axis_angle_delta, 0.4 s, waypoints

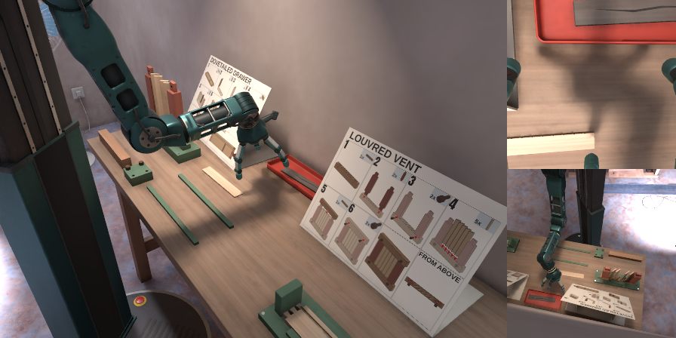R 354 354 88, 21 13 -97, 35 -93 -5, 148, tips 0 -84 153, 72 42 152, -72 42 153. Base. Camera 601 -656 737, -22 81 -55, 97 25 -1

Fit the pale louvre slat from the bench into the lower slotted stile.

position: -1.6 -2.3 -0.4; rotation: -0.12 0.46 -0.88 9.4; gripper: 12.8; thumb: 0.0 1.3 0.0; index: -1.1 -0.6 0.0; middle: 1.0 -0.6 0.0
